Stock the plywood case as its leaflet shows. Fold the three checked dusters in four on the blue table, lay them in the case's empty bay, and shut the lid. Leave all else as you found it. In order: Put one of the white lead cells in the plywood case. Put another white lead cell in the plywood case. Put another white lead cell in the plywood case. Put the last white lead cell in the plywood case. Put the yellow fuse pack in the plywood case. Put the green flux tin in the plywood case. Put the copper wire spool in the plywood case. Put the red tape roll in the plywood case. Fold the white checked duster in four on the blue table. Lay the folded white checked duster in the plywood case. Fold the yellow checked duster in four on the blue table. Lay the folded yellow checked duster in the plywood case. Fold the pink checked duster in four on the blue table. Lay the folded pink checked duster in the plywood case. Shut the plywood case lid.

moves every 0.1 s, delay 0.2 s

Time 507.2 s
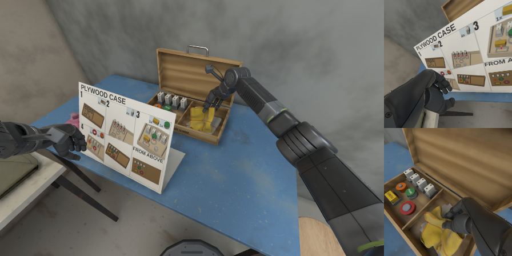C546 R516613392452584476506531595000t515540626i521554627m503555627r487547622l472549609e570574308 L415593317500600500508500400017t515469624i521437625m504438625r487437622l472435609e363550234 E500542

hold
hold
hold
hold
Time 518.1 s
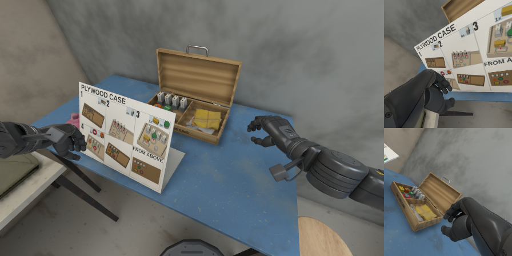C546 R549589332478581554482442579015t515532625i521562625m504562625r487562622l473564609e635566249 L415593317500600500508500400017t515469624i521437625m504438625r487437622l472435609e363550235 E500542

hold
hold
R500501501
R500501502
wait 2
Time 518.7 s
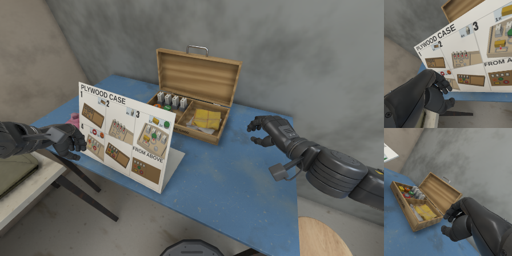C546 R549590333478581554482442579015t515532625i521562625m504562625r487562622l473564609e635566249 L415593317500600500508500400017t515469624i521437625m504438625r487437622l472435609e363550235 E500542

hold
E509500
E532500
E565500
E596500
E612500
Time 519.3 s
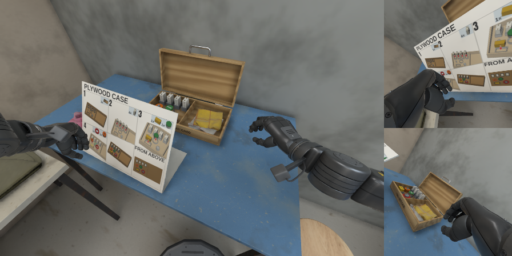C546 R553590331479581555485442580015t515532625i521562625m504562625r487562622l473564609e635567245 L418593320500600500505500400017t515469624i521437625m504438625r487437622l472435609e363550239 E502542

E607500
E582500
hold
hold
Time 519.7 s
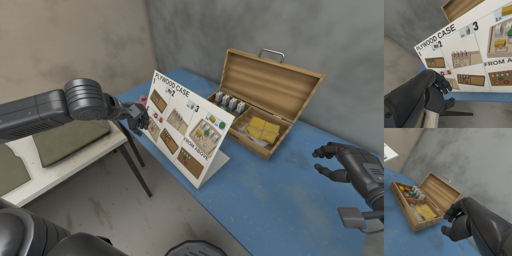C546 R589590302503581559518442580015t515532625i521562625m504562625r487562622l473564609e630567190 L460593345500600500465500406017t515469624i521437625m504438625r487437622l472435609e378550293 E525542

hold
hold
hold
hold
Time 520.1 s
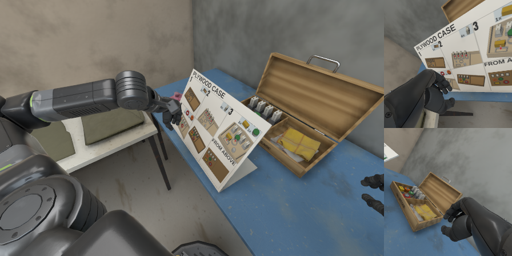C546 R599590287512581557531442576015t515532625i521562625m504562625r487562622l473564609e622567169 L480593350500600500450500413017t515469624i521437625m504438625r487437622l472435609e390550312 E535542

hold
R511499487498501500500
R522499474496502500500
R529498465495502500500
R529499465495502500500
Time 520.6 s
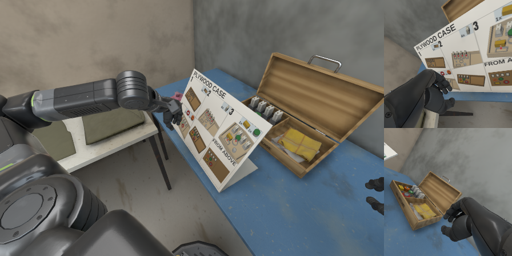C546 R602590283513582556531443576015t515532625i521562625m504562625r487562622l473564609e621565167 L480594350500600500450500414017t515469624i521437625m504438625r487437622l472435609e390550312 E535542

R529499467495502500500
R529500467495503500500
R529499467495503500500
R529499467495502500500
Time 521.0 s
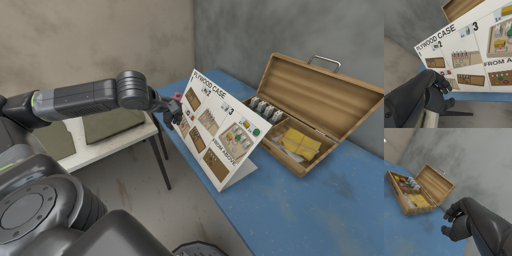C546 R613590270515585550534448579015t515532625i521562625m504562625r487562622l473564609e614546153 L480593351500600500450500414017t515469624i521437625m504438625r487437622l472435609e390550313 E535542

R529499467495502500500
R529500467495502500500
R529499467495503500500
R528499469495503500500
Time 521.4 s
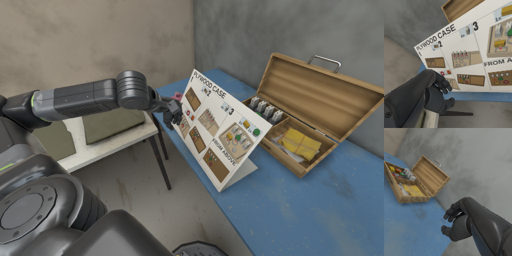C546 R625590256516588544536453581015t515532625i521562625m504562625r487562622l473564609e604530144 L480593351500600500450500414017t515469624i521437625m504438625r487437622l472435609e390550313 E535542

R519499479
hold
hold
hold
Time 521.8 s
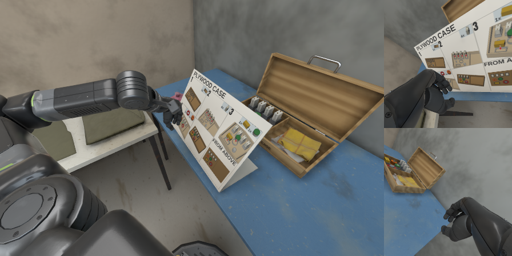C546 R633589245517591539538457582015t515532625i521562625m504562625r487562622l473564609e596522140 L480593351500600500450500414017t515469624i521437625m504438625r487437622l472435609e390550313 E535542

hold
hold
R500501502
hold
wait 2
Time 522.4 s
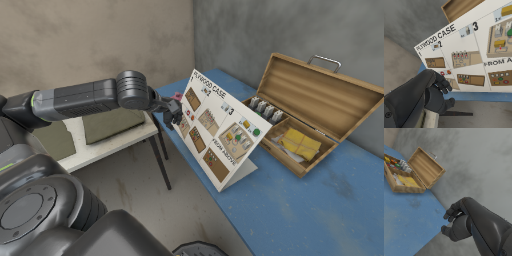C546 R633590246518591539538458582015t515532625i521562625m504562625r487562622l473564609e596522140 L480593351500600500450500414017t515469624i521437625m504438625r487437622l472435609e390550313 E535542

hold
B502506499
B506516497
B510528495
B513538494
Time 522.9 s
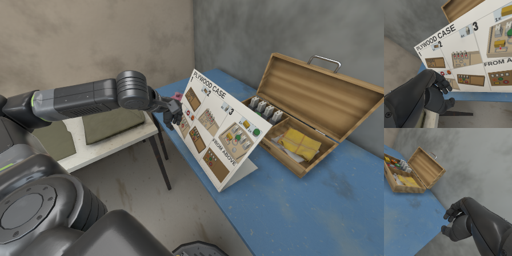C545 R633590246517591539539457582015t515532625i521562625m504562625r487562622l473564609e596523141 L480593351500600500450500414017t515469624i521437625m504438625r487437622l472435609e390550313 E535542

B517549493
B520557491
R500499502 B522562490
B523564489
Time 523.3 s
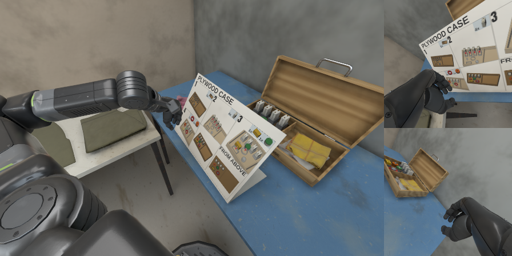C545 R633590246517591539539458582015t515532625i521562625m504562625r487562622l473564609e596522141 L479593351500600500450500414017t515469624i521437625m504438625r487437622l472435609e389550314 E535542

B524566489
B523564489
B521561490
B519555491
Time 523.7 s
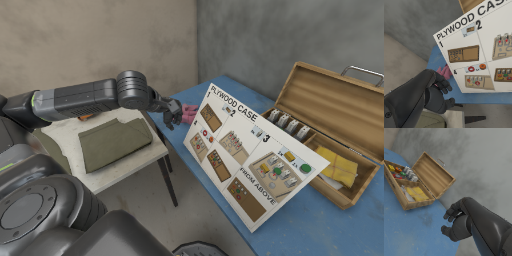C546 R633590246517591539538458582015t515532625i521562625m504562625r487562622l473564609e596523141 L480593351500600500450500414017t515469624i521437625m504438625r487437622l472435609e390550313 E535542

B517549492
B514539494
B510529495
B506517497
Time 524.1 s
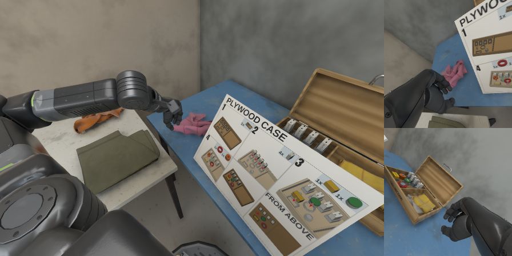C546 R634590246518591538538458582015t515532625i521562625m504562625r487562622l473564609e597522140 L480594350501600500450500414017t515469624i521437625m504438625r487437622l472435609e391550312 E535542

hold
hold
hold
hold
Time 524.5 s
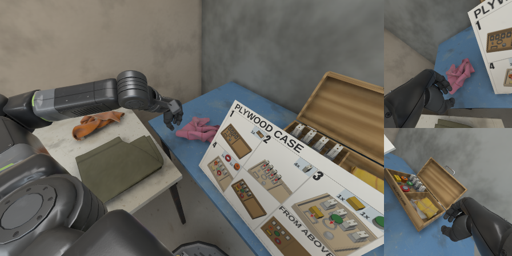C546 R634590245518591538538458582015t515532625i521562625m504562625r487562622l473564609e597522139 L481594350501600500450500414017t515469624i521437625m504438625r487437622l472435609e391550312 E535542

hold
hold
hold
hold
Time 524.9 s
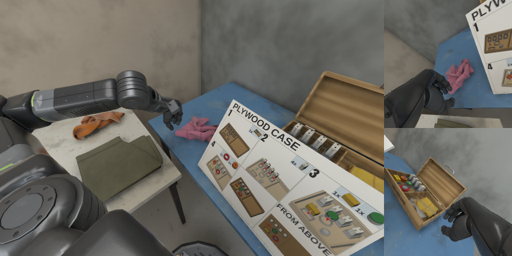C546 R633590246518591539539458582015t515532625i521562625m504562625r487562622l473564609e596523141 L480593351500600500450500414017t515469624i521437625m504438625r487437622l472435609e390550313 E535542

hold
L506504514500507500500t500505500i500495500m500495500r500495500l500495500
L512508527500514500500t500507500i500493500m500493500r500493500l500493500
L515511536500519500500
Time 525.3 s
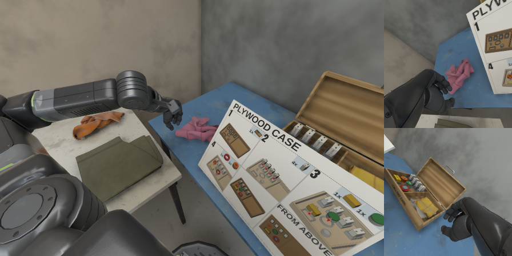C546 R633590246518591539538458582015t515532625i521562625m504562625r487562622l473564609e596522140 L480593351500600500450500414017t515469624i521437625m504438625r487437622l472435609e390550313 E535542

L516511536500519500500i500498500
L516511535500519500500
L516511534501519500500
L515510533501519500500
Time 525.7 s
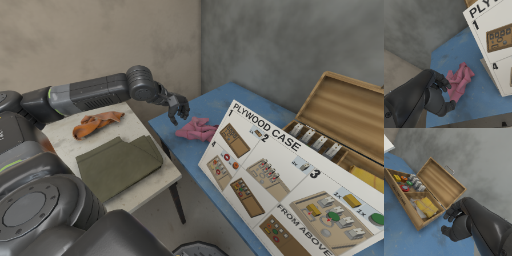C546 R633590246518591539538458582015t515532625i521562625m504562625r487562622l473564609e596522140 L485597362500600499432500427030t515475624i521431625m504431625r487430622l472428609e394551318 E535542

L515511533501519500500
L516512532500519500500
L517513530501518499500
L517514528501519500500
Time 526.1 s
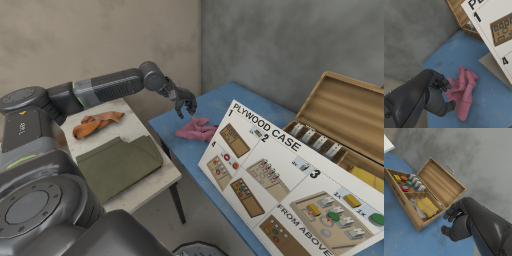C546 R633590246518591539538458582015t515532625i521562625m504562625r487562622l473564609e596522140 L491602375500600500415499447030t515476624i521431625m504431625r487430622l472428609e402553326 E535542

L517515527501519500500e532506520
L517514527500519500500
L517514528501519500500
L517515527501519500500
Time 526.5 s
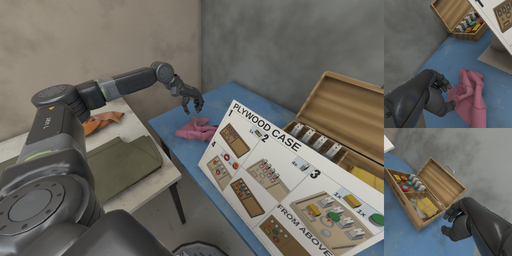C546 R633590246518591539538458582015t515532625i521562625m504562625r487562622l473564609e596522140 L498607386500600500404500471030t515476624i521431625m504431625r487430622l472428609e414556334 E535542

L516514526501518500500
L510509517500511500500
L504503507
hold
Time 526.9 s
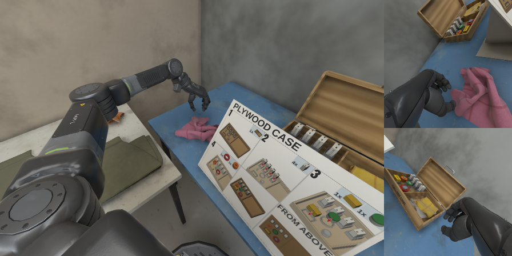C546 R633590246518591538539458582015t515532625i521562625m504562625r487562622l473564609e596522140 L504613397500600500400500496030t515476624i521431625m504431625r487430622l472428609e431560341 E535542

L499498499501500500500
hold
L501501500502503499500
L503505499504509498500
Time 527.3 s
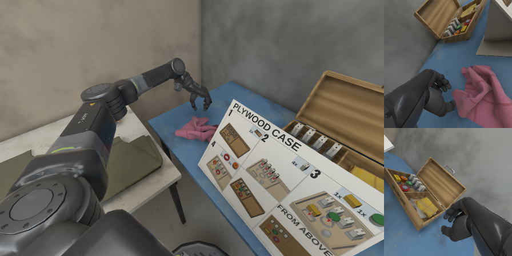C546 R633590246517591539539458582015t515532625i521562625m504562625r487562622l473564609e596522140 L506614399500600500400500500030t515476624i521431625m504431625r487430622l472428609e435561342 E535542

L505508498506514497500
L505509498507516496500
L504510499507516496500
L505509498507516496500
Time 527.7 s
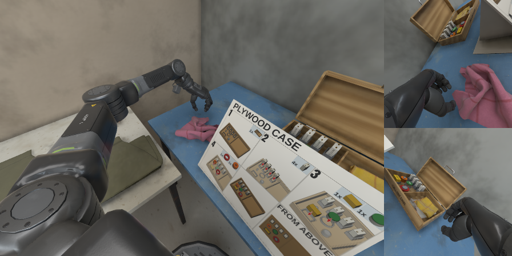C546 R633590246517591539539458582015t515532625i521562625m504562625r487562622l473564609e596522140 L507615399503600504401502510030t515476624i521431625m504431625r487430622l472428609e435563342 E535542

L505509498507516496500
L505509498507516496500
L504511499507515496500
L504511499506514496500
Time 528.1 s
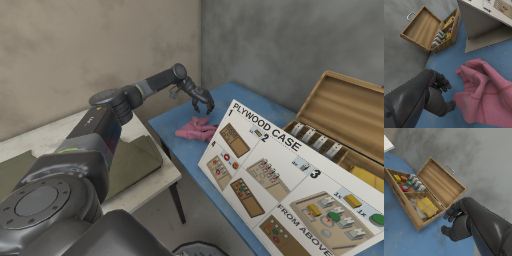C546 R633590246517591539539458582015t515532625i521562625m504562625r487562622l473564609e596522140 L509619398510599513406506533030t515476624i521431625m504431625r487430622l472428609e438566342 E535542

L503513499505510497500e507504500
L503513500
L502513500501501500500
L501515500
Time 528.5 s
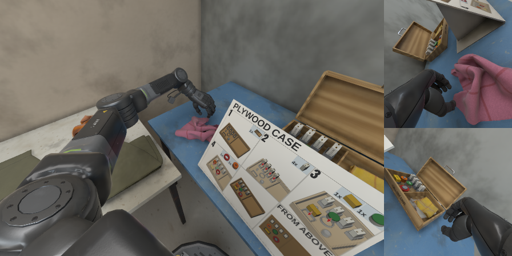C546 R633590246517591539539458582015t515532625i521562625m504562625r487562622l473564609e596522140 L511624398518597518414507550030t515476624i521431625m504431625r487430622l472428609e441569342 E535542

L501513500
L501511500
L500508500
L500507500
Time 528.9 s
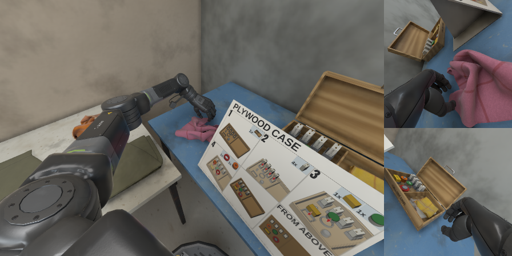C546 R633590246517591539539458582015t515532625i521562625m504562625r487562622l473564609e596522140 L512630398519596519414507551030t515476624i521431625m504431625r487430622l472428609e444571341 E535542

L499506500
hold
hold
L500500500
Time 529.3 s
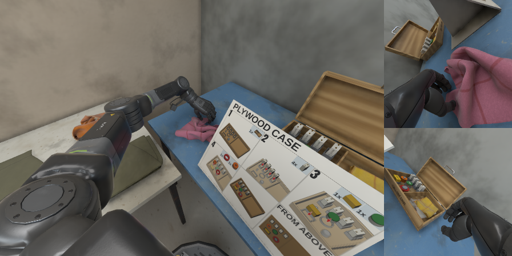C546 R633590246517591539539458582015t515532625i521562625m504562625r487562622l473564609e596522140 L512633399519596519414507551030t515476624i521431625m504431625r487430622l472428609e445573341 E535542

hold
Lt500498500i500503500m500503500r500504500l500503500
Lt500495500i500505500m500505500r500506500l500505500
Li500505500r500506500l500505500
Lt500496500i500505500m500505500r500506500l500506500
Lt500496500i500505500m500505500r500506500l500506500
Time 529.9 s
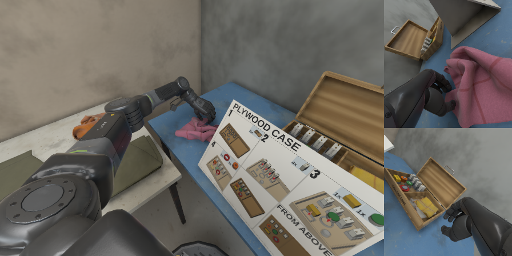C546 R633590246517591539539458582015t515532625i521562625m504562625r487562622l473564609e596522140 L512633399518596519414506551026t515474624i521434625m504433625r487433622l472431609e445573341 E535542

Li500505500m500505500r500506500l500506500
Lt500496500i500506500m500505500r500506499l501506500
Lt500496500i500506500m500505500r500506499l501506500
Lt500496500i500506500m500505500r500506500l500506500
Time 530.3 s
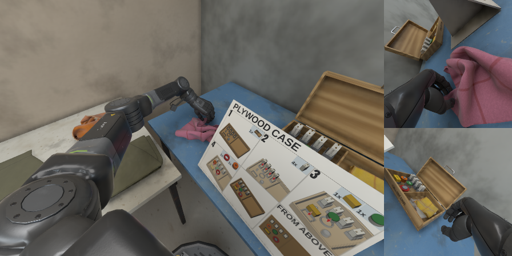C546 R633590246517591539539458582015t515532625i521562625m504562625r487562622l473564609e596522140 L512634399518596519414506551015t515469624i521440626m504440625r487441622l472439609e445573341 E535542

Lt500496500i500507499m500505500r500505500l500506500
Lt500495500i500507499m500505500r500505500l500506500
Lt500495500i500506499m500505500r500505500l500505500
Lt500494500m500506500
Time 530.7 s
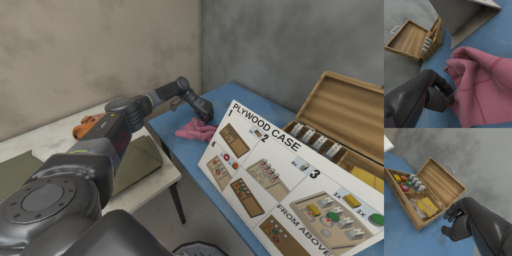C546 R633590246517591539539458582015t515532625i521562625m504562625r487562622l473564609e596522140 L512633399519596519414507551004t515465624i521447626m504446625r487448622l472446610e445573341 E535542

Lt501496499i500503499m500502499
Lt501491497i499506498m500503498
Lt501486496i499509497m501505498
Lt501488496i499508497m501504498
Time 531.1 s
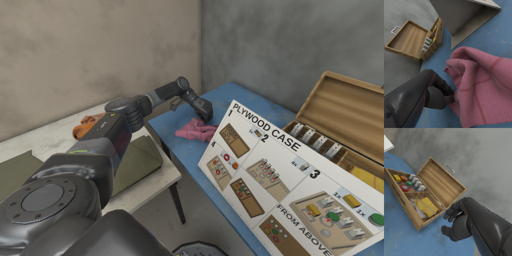C546 R633590246517591539539458582015t515532625i521562625m504562625r487562622l473564609e596522140 L512633399519596519414506551000t515464625i521449626m504449626r487453622l472451610e445573341 E535542

Lt501489497i500507497
Lt501490497m500503498
Lt501491498i499506498
Lt501490497
Lt501489497i499507498m500503499
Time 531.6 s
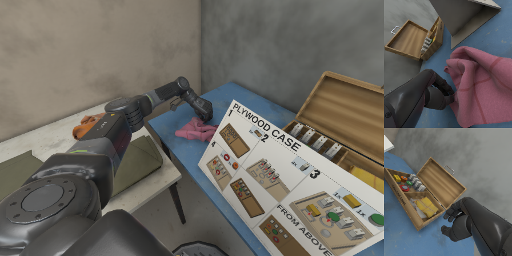C546 R633590246517591539539458582015t515532625i521562625m504562625r487562622l473564609e596522140 L512633399519596519414506551000t515463625i522450626m504450625r487453622l472451610e445573341 E535542

Lt501490497
Lt501491497i499506498m500502499
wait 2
Lt501491498
L500500500
hold
Lt501490498
Lt501489497i499507498
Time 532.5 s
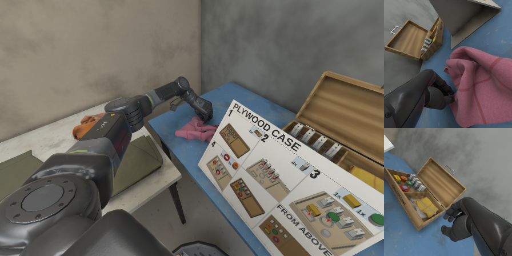C546 R633590246517591539539458582015t515532625i521562625m504562625r487562622l473564609e596522140 L512633399519596519414506551000t514463625i521450626m504451625r487453622l472451610e445573341 E535542

Lt502488496m501502499
Lt502488496i499509497
Lt502489496i499508497
Lt501490497
Lt501491498i499506498
Lt502490497
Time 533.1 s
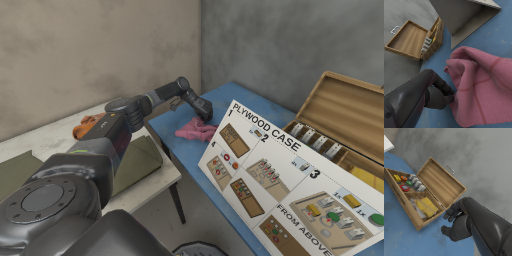C546 R633590246517591539539458582015t515532625i521562625m504562625r487562622l473564609e596522140 L512633399519596519414506551000t514463625i521450625m504452625r487453622l472451610e445573341 E535542

L499498500t502487496i499507497
L499494500t503483494i499510496m500503498
L498488500
L497482499t503483494i498512496m500503499
L495477497499499500500
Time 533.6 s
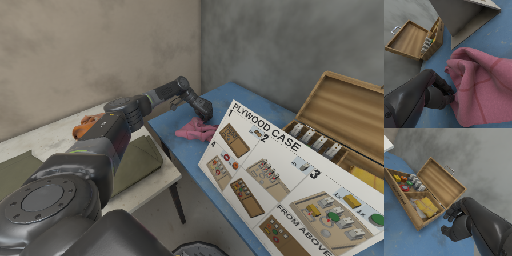C546 R633590246517591539539458582015t515532625i521562625m504562625r487562622l473564609e596522140 L512632398519596519414506551000t514461625i522449626m504453624r487453622l472451610e445573341 E535542

L493471495498497499500t503484494
L491464493496495498500
L490459492495493498500t504483494e475482498
L489455490494492499500i499512495
